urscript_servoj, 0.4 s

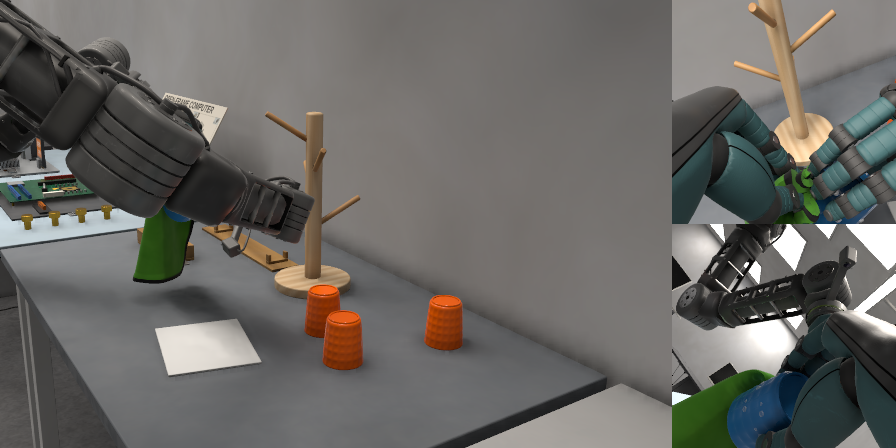R joints 44 42 -73 81 -16 68 44, 442 -47 991, 2 88 -48, -41 45 80, 44, tips 16 17 125, 22 76 126, 4 76 126, -12 67 121. L joints 16 16 -40 123 10 -84 52, 456 -2 1018, -1 -34 -94, -100 5 -1, 3, tips 16 -33 124, 22 -51 126, 4 -49 126, -12 -47 122. Torso joints 453. Base. Camera 7 -1094 1262, 55 79 -27, 82 -56 2
servoj([0.7602, 0.7391, -1.2751, 1.4099, -0.2829, 1.1875, 0.7642]) # right
rq_move(137) # right
set_thumb([0.016, 0.017, 0.125]) # right
set_index([0.022, 0.076, 0.126]) # right
set_middle([0.004, 0.076, 0.126]) # right
set_ring([-0.012, 0.067, 0.121]) # right
servoj([0.2876, 0.2813, -0.6918, 2.1427, 0.1821, -1.4669, 0.9095]) # left
rq_move(248) # left
set_thumb([0.016, -0.033, 0.124]) # left
set_index([0.022, -0.051, 0.126]) # left
set_middle([0.004, -0.049, 0.126]) # left
set_ring([-0.012, -0.047, 0.122]) # left
set_torso([0.453])
set_base([0.000, 0.000, 0.0000])

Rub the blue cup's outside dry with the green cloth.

servoj([0.6007, 0.8856, -1.2499, 1.6762, 0.0993, 0.7006, 1.0926]) # right
rq_move(177) # right
set_thumb([0.017, 0.045, 0.118]) # right
set_index([0.020, 0.058, 0.122]) # right
set_middle([0.005, 0.065, 0.123]) # right
set_ring([-0.012, 0.065, 0.121]) # right
servoj([0.2876, 0.2803, -0.6934, 2.1455, 0.1841, -1.4706, 0.9092]) # left
rq_move(255) # left
set_thumb([0.021, -0.077, 0.100]) # left
set_index([0.017, -0.022, 0.110]) # left
set_middle([0.005, -0.035, 0.117]) # left
set_torso([0.452])
set_base([0.000, 0.000, -0.0004])
